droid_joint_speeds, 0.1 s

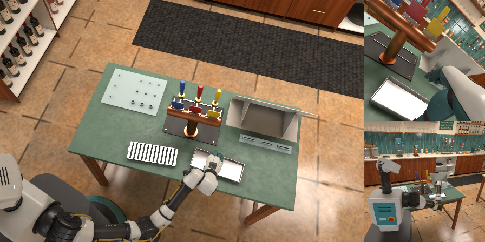R joints 34 42 78 55 -65 -20, 599 -486 160, 24 5 -97, 95 19 24, 96, tips 15 -12 123, 21 106 124, 4 106 125, -12 107 121, -28 104 102. Torso joints 353. Base. Camera 82 -546 1552, 41 19 -89, 52 -85 6

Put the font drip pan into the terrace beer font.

[-0.05, 0.06, 0.12, 0.05, 0.03, 0.07, 0.00, 0.000, 0.000, 0.000, 0.000, 0.000, 0.000, 0.000, 0.000, 0.000, 0.000, 0.000, 0.000, 0.000, 0.000, 0.000, -0.090, 0.000, 0.000, 0.00]
